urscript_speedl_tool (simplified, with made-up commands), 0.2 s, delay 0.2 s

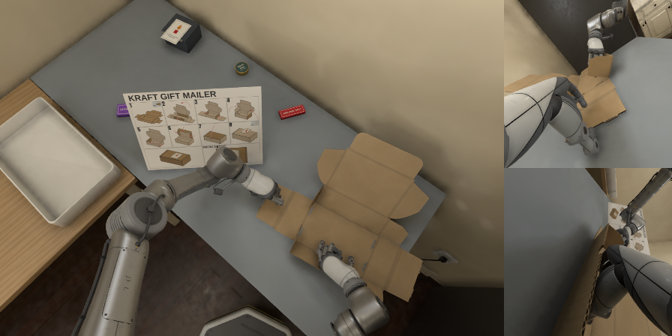R 256 1014 89, 32 75 57, -86 -1 51, 58, tips 10 -1 134, 12 99 135, 7 47 79, -11 44 71. L 48 1013 261, 31 94 -14, -86 35 39, 29, tips 15 -19 122, 17 -82 124, 7 -47 80, -11 -43 72. Base. Camera 1026, -1 93 35, 100 2 0

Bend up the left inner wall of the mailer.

right: speedl(in_tool([0.000, 0.000, 0.000, 0.00, 0.00, 0.00]), a=5)
right: rq_move(111)
right: set_thumb([0.000, 0.000, 0.000])
right: set_index([0.000, 0.000, 0.000])
right: set_middle([0.000, 0.000, 0.000])
right: set_ring([0.000, 0.000, 0.000])
left: speedl(in_tool([0.003, -0.014, 0.006, -0.03, -0.01, 0.00]), a=5)
left: rq_move(209)
left: set_thumb([0.000, 0.000, 0.000])
left: set_index([0.000, 0.000, 0.000])
left: set_middle([0.000, 0.000, 0.000])
left: set_ring([0.000, 0.000, 0.000])
set_base([0.000, 0.000, 0.00])
